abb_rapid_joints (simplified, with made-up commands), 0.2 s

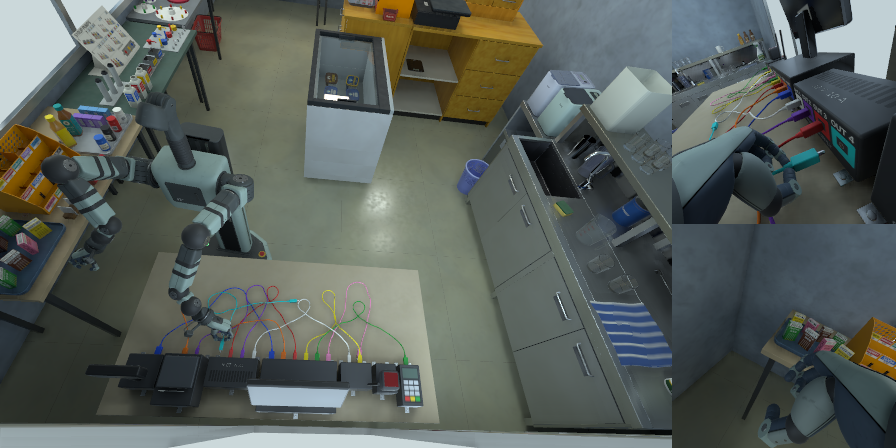R joints 140 14 26 128 67 5 98, 459 -304 135, 42 0 -91, 0 -100 0, 22, tips 14 15 91, 13 63 92, 5 36 62, -8 34 56. L joints 108 -11 9 72 54 -18 101, 611 272 33, 48 12 -87, 25 -97 0, 0, tips 15 -30 90, 16 -45 92, 5 -37 53, -9 -36 47. Torso joints 690. Base. Camera 848 599 1336, -56 2 -83, -14 98 12
T_ROB_R: MoveAbsJ [139.6,14.1,25.9,127.8,66.7,4.6,98.2], v10, fine, tool0;
T_ROB_R: g_MoveTo 21.6;
T_ROB_R: Set_thumb [13.8,15.5,90.5];
T_ROB_R: Set_index [13.5,63.0,91.6];
T_ROB_R: Set_middle [5.4,36.4,62.1];
T_ROB_R: Set_ring [-8.2,33.6,55.7];
T_ROB_L: MoveAbsJ [107.9,-10.8,8.6,71.8,54.3,-17.8,101.0], v10, fine, tool0;
T_ROB_L: g_MoveTo 0.0;
T_ROB_L: Set_thumb [14.5,-29.7,90.2];
T_ROB_L: Set_index [15.9,-44.5,92.2];
T_ROB_L: Set_middle [5.5,-37.3,53.0];
T_ROB_L: Set_ring [-9.0,-35.9,47.1];
Set_torso [689.7];
Set_base [0.0,0.0,0.0];

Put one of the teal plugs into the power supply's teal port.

T_ROB_R: g_MoveTo 21.7;
T_ROB_R: Set_thumb [13.8,15.3,90.5];
T_ROB_R: Set_index [13.5,63.4,91.6];
T_ROB_R: Set_middle [5.4,36.7,61.9];
T_ROB_R: Set_ring [-8.2,34.1,55.0];
T_ROB_L: MoveAbsJ [106.7,-11.4,8.0,68.8,54.5,-18.8,100.5], v60, fine, tool0;
T_ROB_L: Set_thumb [15.2,-34.1,88.2];
T_ROB_L: Set_index [16.7,-39.6,88.8];
T_ROB_L: Set_middle [5.4,-37.4,52.9];
T_ROB_L: Set_ring [-8.6,-35.5,47.5];
